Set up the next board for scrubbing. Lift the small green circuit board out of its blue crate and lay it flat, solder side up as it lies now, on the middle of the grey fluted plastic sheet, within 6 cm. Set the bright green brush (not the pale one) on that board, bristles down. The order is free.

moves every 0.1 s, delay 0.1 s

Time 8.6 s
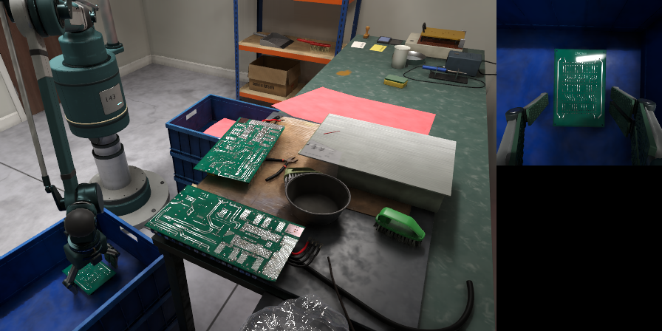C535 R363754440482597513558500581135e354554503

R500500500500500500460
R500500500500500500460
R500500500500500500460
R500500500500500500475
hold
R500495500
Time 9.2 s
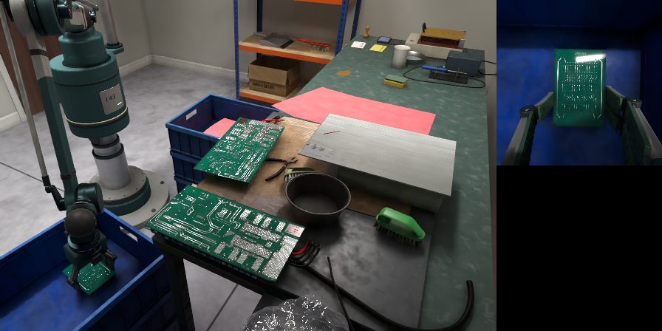C535 R363754440482597513558500581109e354554503

R500486500
R500474500
R500464500
R500456500
R500450500
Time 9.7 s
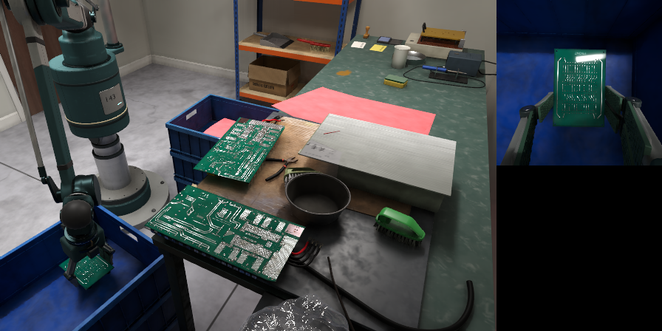C535 R363744440482597513558500581109e353545506

R500447500
R500446501
R500445500500501500500
R500445500500503500500
R500446500500506501500
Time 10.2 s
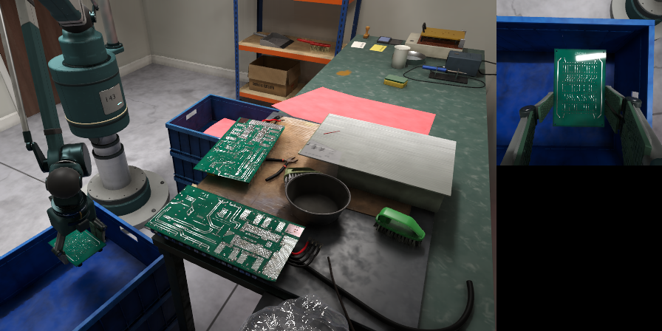C535 R363715440482598513559500581109e350520516

R501446500500509501500
R502446501500512500500
R504446501500513500500
R506446501500514500500
R507446501500515500500
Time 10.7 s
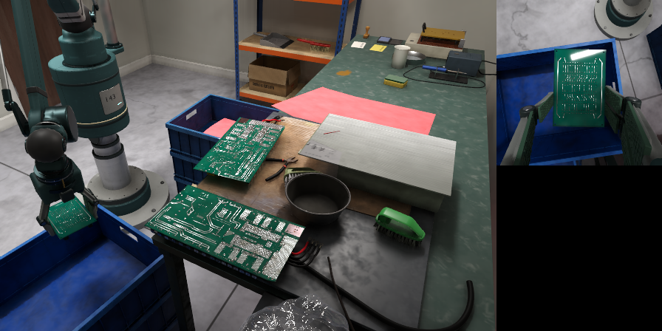C535 R363687440484597516571500570109e346499528

R509446501500516500500
R512447501500516500500
R516449502500517500500
R519449503500518499500
R522451503501518499500
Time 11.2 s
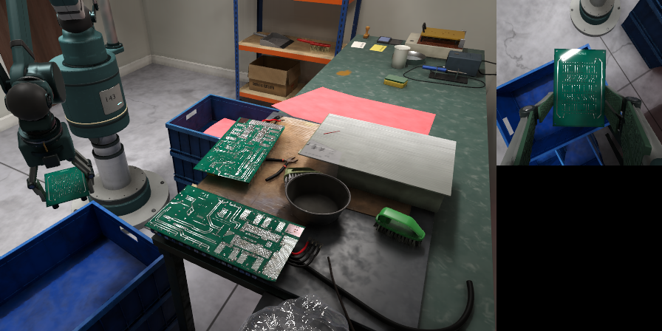C535 R370655441490597520590501543109e342484542

R526454504501518499500
R530458504500518500500
R533461505500518500500
R537466505500518499500
R540471505500518498500
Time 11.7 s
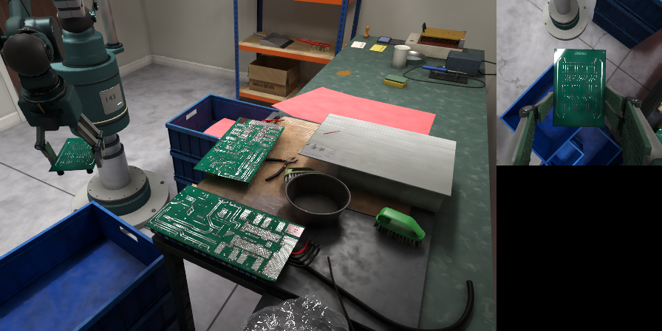C535 R383632443496597522599501514109e343474553

R543476505500518498500
R545481506500518499500
R546486507500518499500
R547490507500518498500
R548494506500519498500
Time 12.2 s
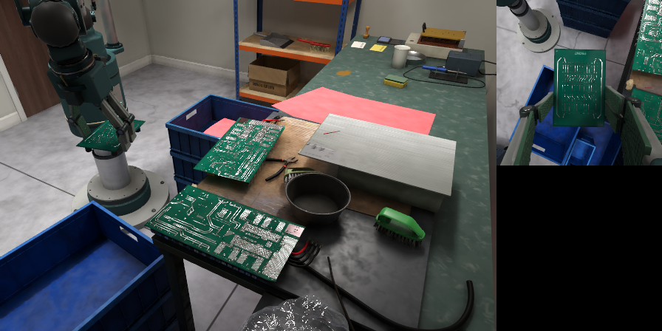C535 R408617447504598521597502476109e348471560

R549497506500519498500
R548500506500518498500
R548501506500518498500
R549502506500518498500
R549501507500518498500
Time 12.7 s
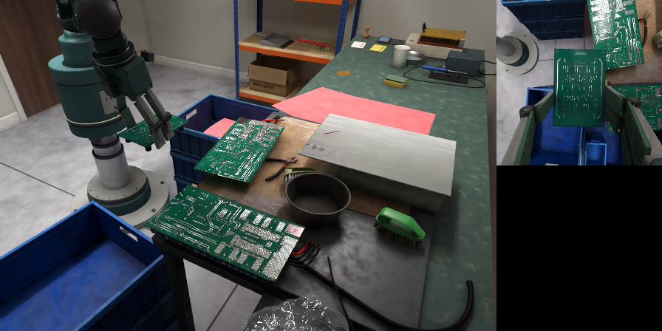C535 R434616450511598519583501444109e356472561

R549501507500519498500
R550501506499519498500
R550502506499518498500
R551501507500518498500
R552501507500518498500
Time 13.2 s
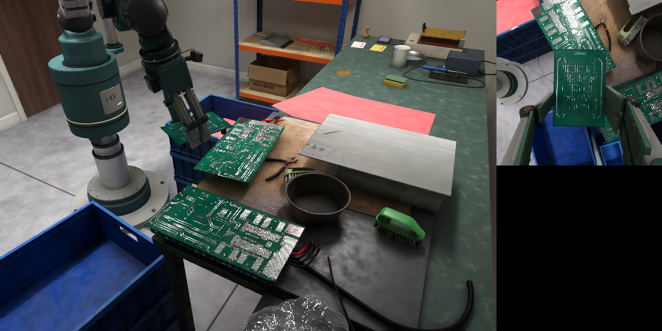C535 R460616454517598513558501419109e366475563

R553502508499518499500
R554502507499518498500
R554501507499518498500
R555502507499518498500
R556503508499518498500
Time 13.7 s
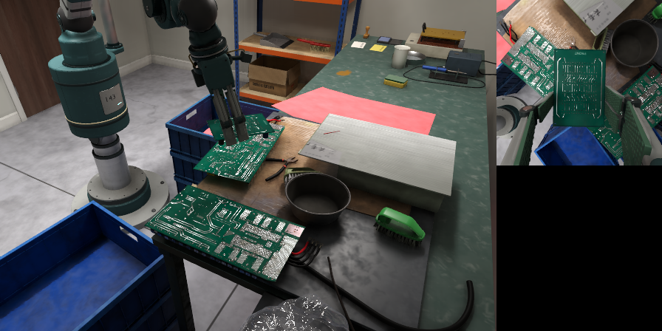C535 R486617458520598507531501405109e378481565

R555501508499517498500
R556501508499516498500
R556502508499515498500
R556502507499515498500
R556502507499514498500
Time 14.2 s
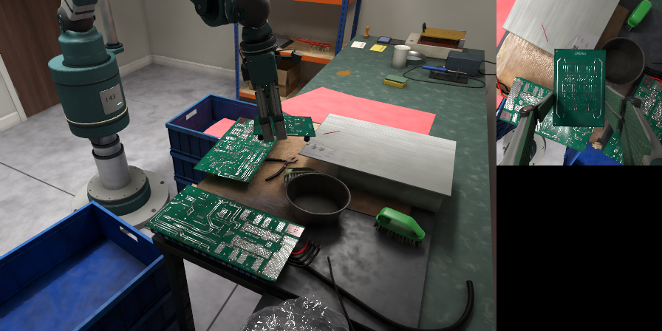C535 R519617463521598500496501400109e393490566

R556502508499513498500
R556502508499511498500
R556502508499509497500
R556503508499506497500
R556503508
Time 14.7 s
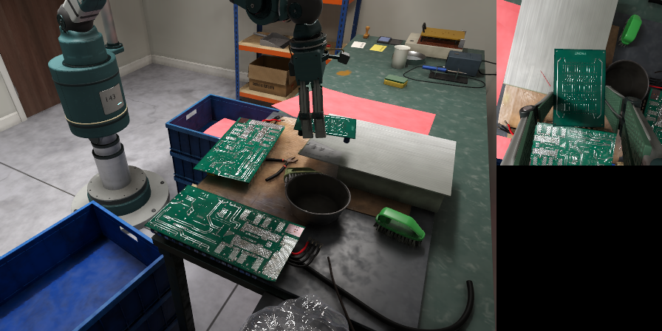C535 R549618468520598495473501404109e410506567

R553505507
R548507506
R544508505
R537511503
R531515502
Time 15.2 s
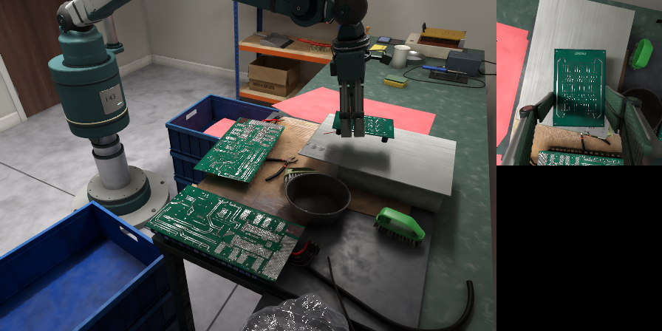C535 R576620472519598494471500404109e427534565

R523516501
R514516500
R506511499
R503505499
hold
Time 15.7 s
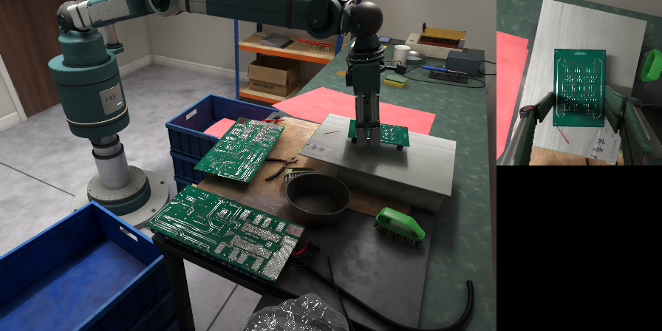C535 R586627472521598494471500404109e433553564

hold
hold
R500501500
R500504500
R500505500
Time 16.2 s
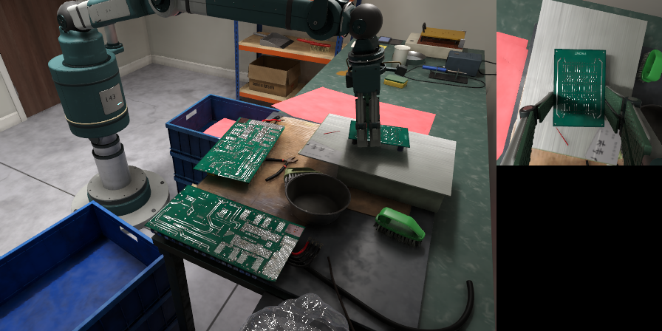C535 R586628472522597494471500404109e433554564

R500505500
R500505500
R500506500
R500505500
R500505500
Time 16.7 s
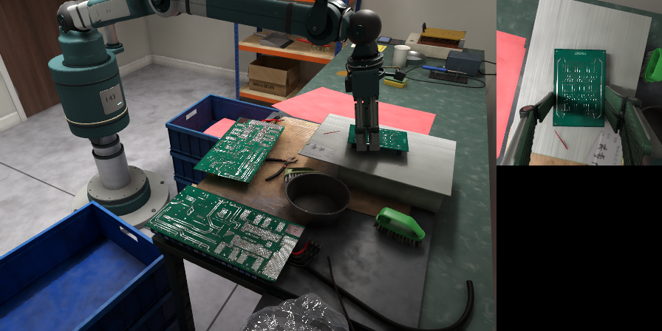C535 R586631472522597494471500404109e433554564

R500505500
R500505500
R500505500
R500500500
hold
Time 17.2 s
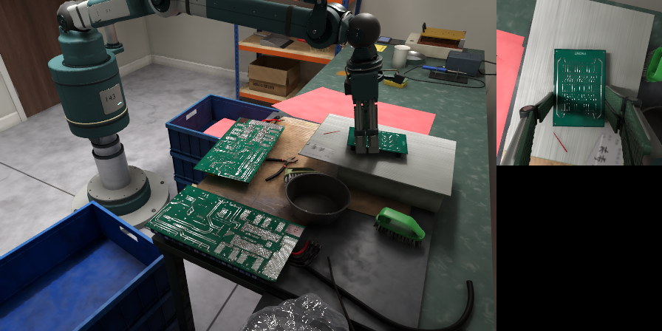C535 R586633472522597493471500404109e434554564

hold
hold
hold
hold
R500500500500500500529
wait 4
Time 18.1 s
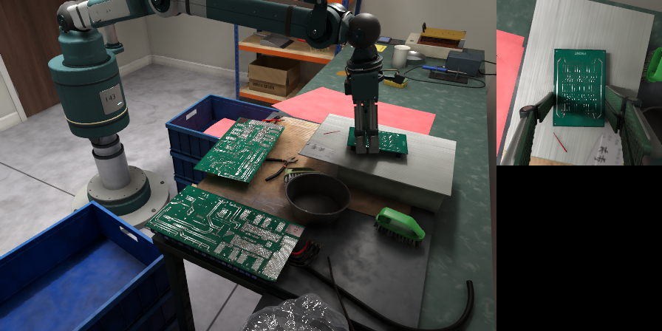C535 R586633472522597493471500404109e433554564

hold
hold
hold
hold
R499493501
R498483501
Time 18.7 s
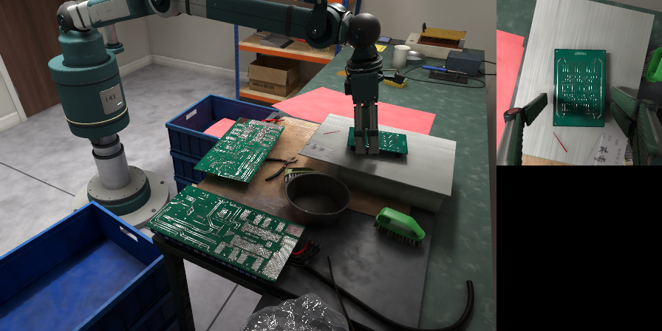C535 R586633472522597494471500404138e433554564

R496473499499501499500
R494468494499502497500
R492472479498504493500
R491482461496507489460
R491493451495508487460
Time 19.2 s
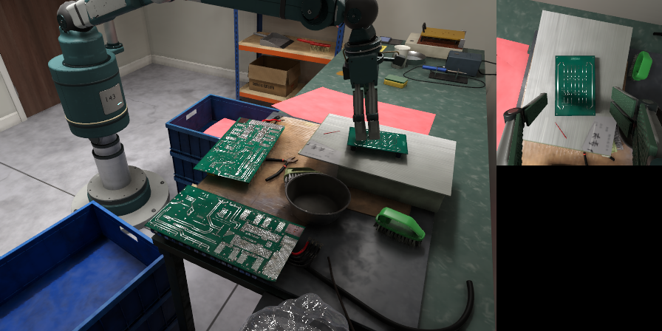C535 R584620468526596491468500405138e429541564

R492498449494509486460
R493502448493510486500
R492502448492510486460
R492504447492509486460
R493507447492509487474
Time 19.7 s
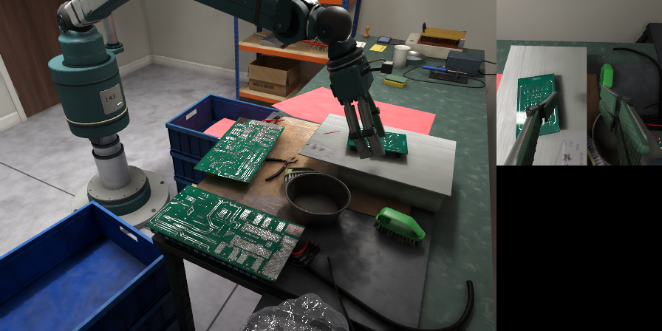C535 R580619441545586476453501412087e419531557

R497513451493507491500
R502521456495505495500
R505526465497503497500
R507526477
R507522486
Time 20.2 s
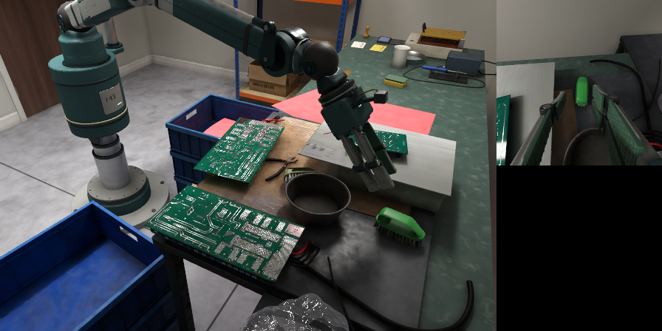C535 R579627416553577465444501417061e419545548

R506517492498500499500
R503510496
R501504498
hold
hold
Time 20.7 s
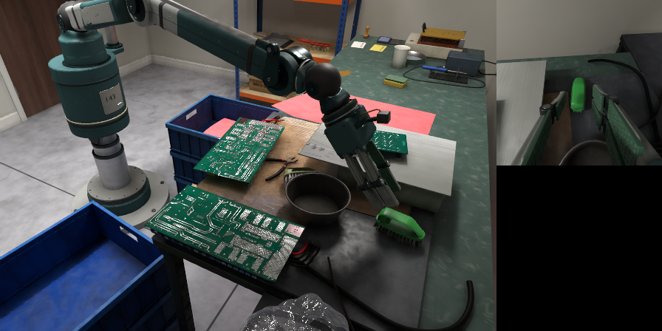C535 R581635411554576463444500417061e420557545

R503509500
R505518500
R505523500
R502521500
R501518500
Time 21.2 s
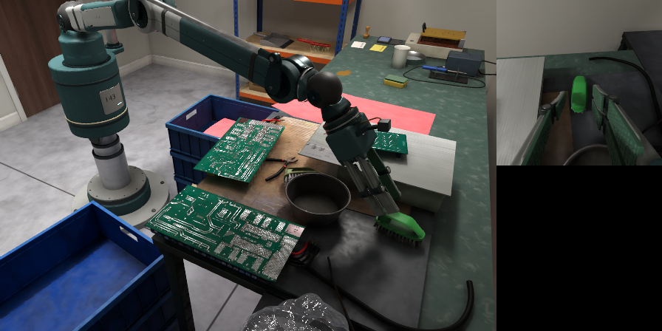C535 R583641411554575463444500417061e422562545

R500513500
R500506500
R500502500
hold
hold
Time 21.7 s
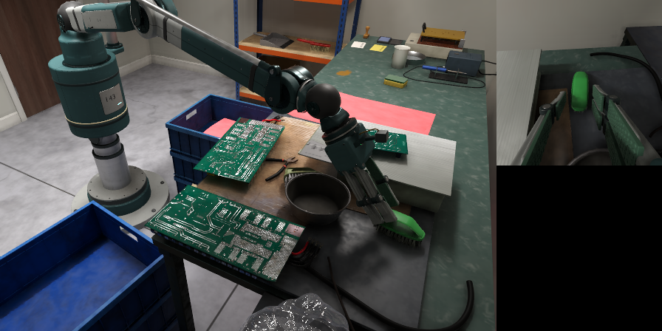C535 R583647412554575463444500417061e422565545

R500500500500500500460
R500500500500500500460
R500500500500500500460
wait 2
R500500500500500500460
R500500500500500500478
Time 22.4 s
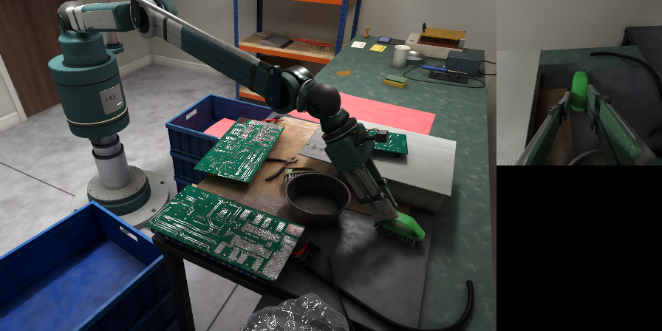C535 R583647412554575463444500417034e422566545

hold
R500498500
R500492500
R500484500
R500475500
R500468500
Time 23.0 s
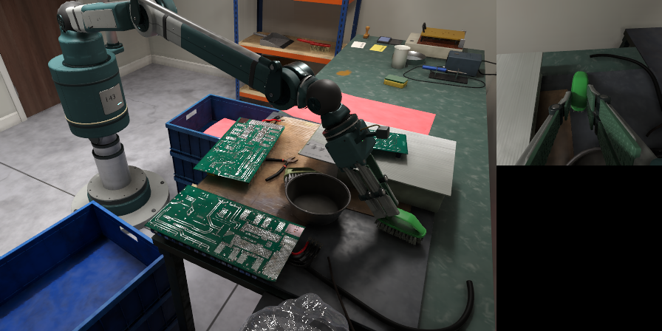C535 R583643412554576463444500417034e422564545

R500459500
R500453501499499499500
R500452507499496499500
R500457515500495499500
R500466526500494499500
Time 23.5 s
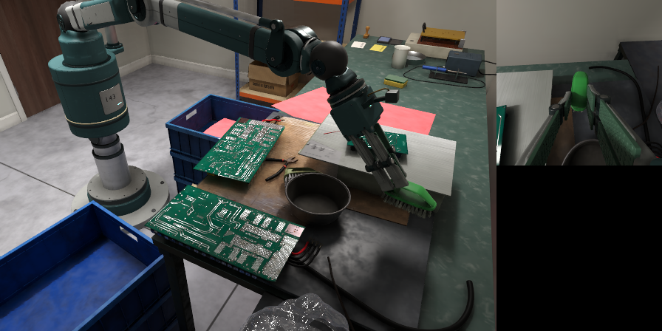C535 R583621413554576465446500416034e420555546

R499476534500493499500
R499484540500493500500
R499488545501492501500
R500493550502492502500
R499496550502492502500
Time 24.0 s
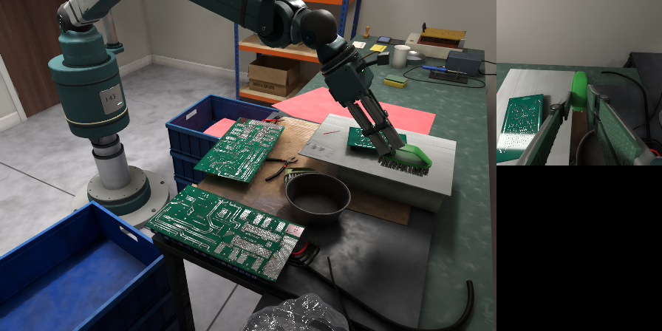C535 R582608429560574469455499411034e415524556

R499498550501492502500
R499500550501492501500
R500502548502493501500
R501505545502495502500
R501508539502497502500
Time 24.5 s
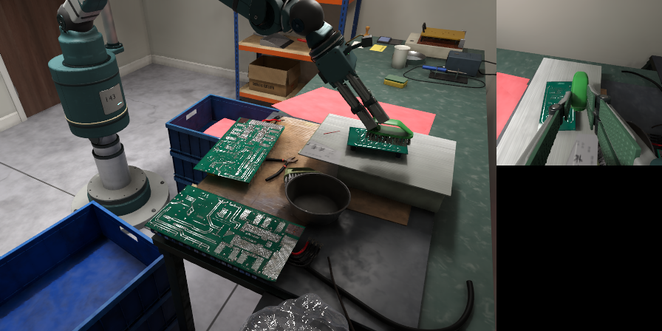C535 R581607457563574477467499405034e410505568

R502513530
R503514517
R504513508
R502509501501499501500
R501504500
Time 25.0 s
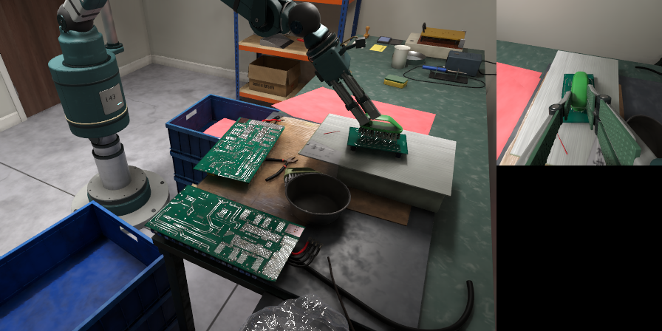C535 R582613473563575480471500404034e410501574

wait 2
R500500500
hold
R500502500
R500504500
R500505500
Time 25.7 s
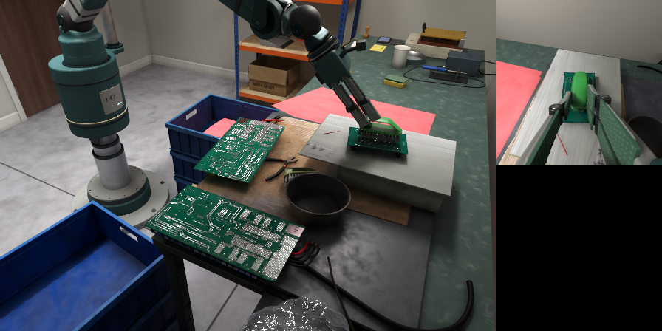C535 R582614473563576481471500404034e411502573

R500505500
R500505500
R500505500
R500505500
R500507500
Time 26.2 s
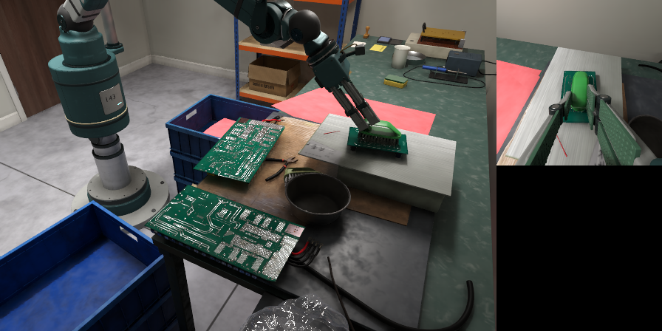C535 R582617473563575481471500404034e411503573

R500500500
R501500500
hold
hold
hold
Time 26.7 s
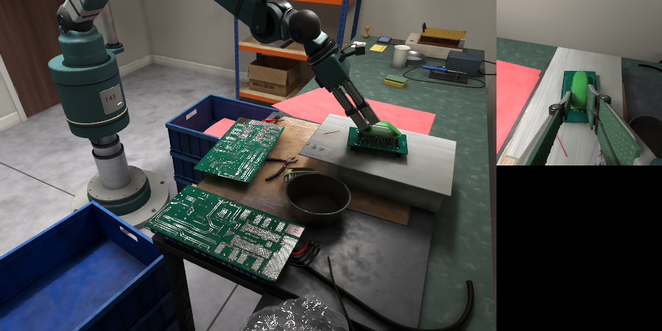C535 R582617474563575481471500404034e411503573

hold
R500501500500500500540
R500501500500500500540
R500501499500500500540
R500501499500500500540
R500500500500500500540
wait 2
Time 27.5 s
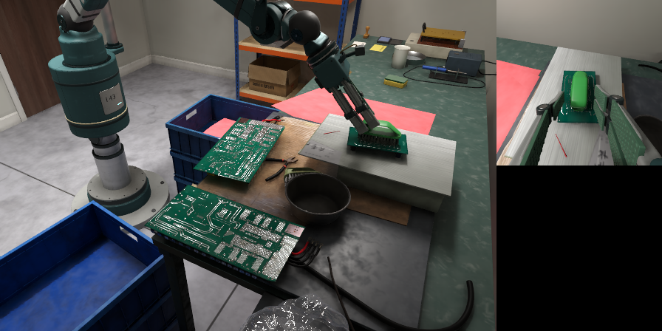C535 R582617473563575481471500404074e411503573

hold
hold
hold
R500497500
R500489500
R498480501
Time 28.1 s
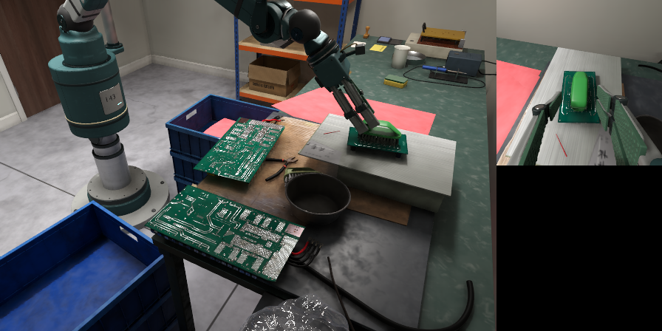C535 R582616473563575481471500404080e411503573

R496472503
R492465505
R486460509
R481460512
R481466513
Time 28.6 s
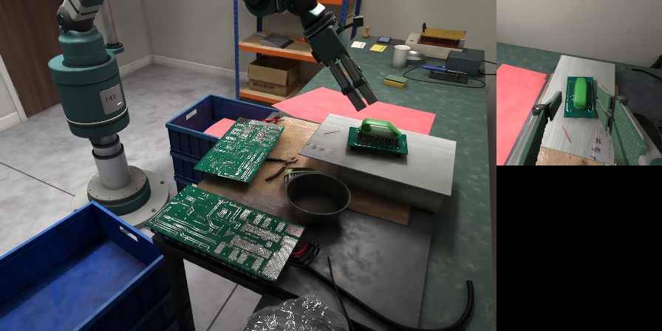C535 R577598477563576481471500404080e405494577

R483474511
R486480509
R490486506
hold
R500499500
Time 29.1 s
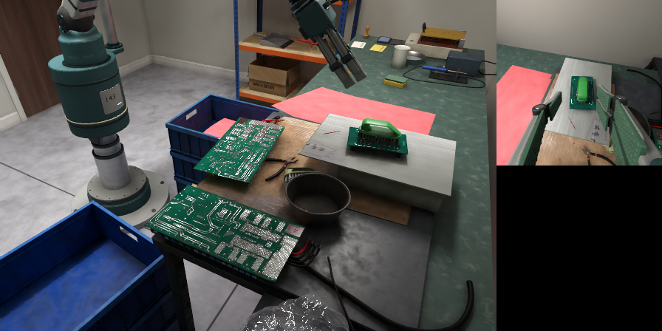C535 R569586481563575481471499404080e396482583

hold
hold
hold
hold
hold
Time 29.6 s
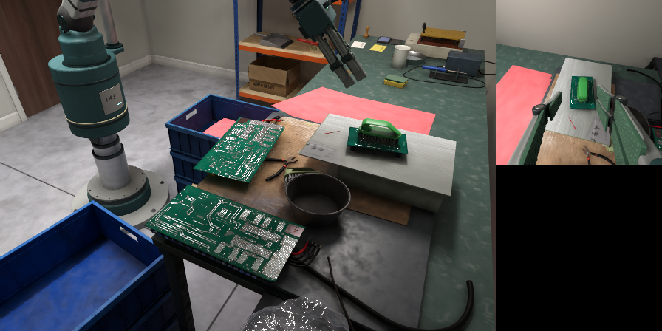C535 R569586481563575481471500404080e396482583

hold
hold
hold
hold
hold
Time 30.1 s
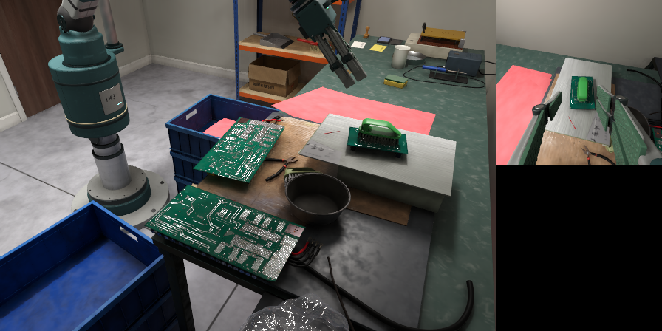C535 R569586481563575481471500404080e396482583

done
